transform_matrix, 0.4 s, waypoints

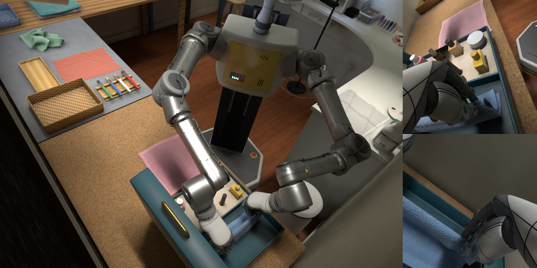R 815 53 87, 5 9 -99, 57 81 10, 3, tips 17 44 134, 25 67 134, 7 60 136, -11 47 60. L 667 159 87, 4 18 -98, 26 95 19, 1, tips 19 -50 134, 26 -68 136, 7 -68 134, -11 -46 60. Base. Camera 1165 -20 1016, -64 -9 -76, -26 96 11
right matrix: -0.817 0.574 0.054 0.815 0.576 0.813 0.085 0.053 0.005 0.101 -0.995 0.087; gripper: 0.003; thumb: 0.017 0.044 0.134; index: 0.025 0.067 0.134; middle: 0.007 0.060 0.136; ring: -0.011 0.047 0.060
left matrix: -0.965 0.257 0.044 0.667 0.261 0.948 0.182 0.159 0.005 0.187 -0.982 0.087; gripper: 0.001; thumb: 0.019 -0.050 0.134; index: 0.026 -0.068 0.136; middle: 0.007 -0.068 0.134; ring: -0.011 -0.046 0.060
base: 0.000 0.000 0.000

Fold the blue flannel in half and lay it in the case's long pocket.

right matrix: -0.816 0.567 0.115 0.834 0.578 0.801 0.157 0.078 -0.003 0.195 -0.981 0.056; gripper: 0.000; thumb: 0.018 0.055 0.130; index: 0.025 0.065 0.134; middle: 0.006 0.052 0.133
left matrix: -0.965 0.245 0.090 0.685 0.261 0.907 0.330 0.184 -0.001 0.342 -0.940 0.057; gripper: 0.000; thumb: 0.019 -0.059 0.130; index: 0.025 -0.062 0.134; middle: 0.007 -0.065 0.133
